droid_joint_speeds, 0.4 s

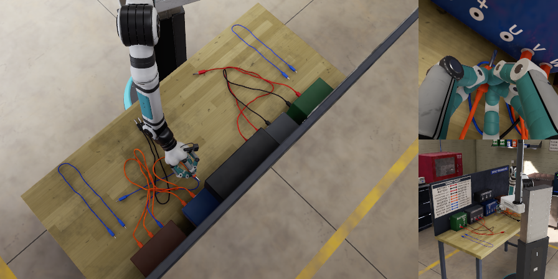R joints 20 72 94 -54 -39 124, 687 -93 68, 68 29 -67, 17 -96 -24, 6, tips 0 -10 141, 7 -3 140, 6 7 141, -3 14 143, -11 -9 143. Torso joints 932. Base. Camera 952 -174 1351, -27 15 -95, 37 93 4

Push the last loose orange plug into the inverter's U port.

[-0.05, 0.09, -0.11, 0.19, 0.06, -0.04, 1.00, 0.000, 0.000, 0.000, 0.000, 0.000, 0.000, 0.000, 0.000, 0.000, 0.000, 0.000, 0.000, 0.000, 0.000, 0.000, 0.000, 0.000, 0.000, 0.000]
